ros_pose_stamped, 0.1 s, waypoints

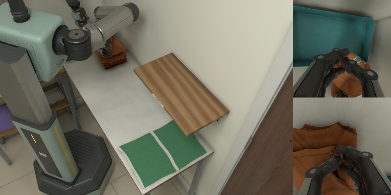R 509 -95 842, 0 0 -100, -79 61 0, 0, tips 0 -10 145, 23 -2 145, 0 8 148, -23 -2 145. L 618 106 949, 27 1 -96, 77 -60 21, 0, tips 0 7 144, 23 6 143, 0 -10 150, -23 2 144. Base. Camera -697 -831 2130, 59 22 -78, 36 -93 1
right_pose: {position: {x: 0.5086, y: -0.0948, z: 0.8422}, orientation: {x: -0.443, y: 0.897, z: 0.002, w: 0.000}}
right_gripper: {position: 0.0000}
right_thumb: {thumb_x: 0.0000, thumb_y: -0.0100, thumb_z: 0.1454}
right_index: {index_x: 0.0230, index_y: -0.0020, index_z: 0.1446}
right_middle: {middle_x: 0.0000, middle_y: 0.0076, middle_z: 0.1485}
right_ring: {ring_x: -0.0230, ring_y: -0.0018, ring_z: 0.1451}
left_pose: {position: {x: 0.6179, y: 0.1059, z: 0.9489}, orientation: {x: 0.885, y: 0.445, z: 0.125, w: 0.057}}
left_gripper: {position: 0.0000}
left_thumb: {thumb_x: 0.0000, thumb_y: 0.0069, thumb_z: 0.1442}
left_index: {index_x: 0.0230, index_y: 0.0062, index_z: 0.1433}
left_middle: {middle_x: 0.0000, middle_y: -0.0096, middle_z: 0.1497}
left_ring: {ring_x: -0.0230, ring_y: 0.0024, ring_z: 0.1435}
base: {forward: 0.0000, left: 0.0000, turn_left: 0.000}

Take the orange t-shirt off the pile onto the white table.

right_pose: {position: {x: 0.5079, y: -0.0944, z: 0.8407}, orientation: {x: -0.445, y: 0.896, z: -0.003, w: 0.004}}
right_gripper: {position: 0.0004}
right_thumb: {thumb_x: 0.0000, thumb_y: 0.0073, thumb_z: 0.1366}
right_index: {index_x: 0.0230, index_y: -0.0049, index_z: 0.1434}
right_middle: {middle_x: 0.0000, middle_y: -0.0067, middle_z: 0.1425}
right_ring: {ring_x: -0.0230, ring_y: -0.0065, ring_z: 0.1425}
left_pose: {position: {x: 0.6179, y: 0.1057, z: 0.9490}, orientation: {x: 0.886, y: 0.444, z: 0.124, w: 0.056}}
left_gripper: {position: 0.0001}
left_thumb: {thumb_x: 0.0000, thumb_y: -0.0051, thumb_z: 0.1380}
left_index: {index_x: 0.0230, index_y: 0.0063, index_z: 0.1435}
left_middle: {middle_x: 0.0000, middle_y: 0.0067, middle_z: 0.1429}
left_ring: {ring_x: -0.0230, ring_y: 0.0028, ring_z: 0.1433}
base: {forward: 0.0001, left: 0.0000, turn_left: 0.000}
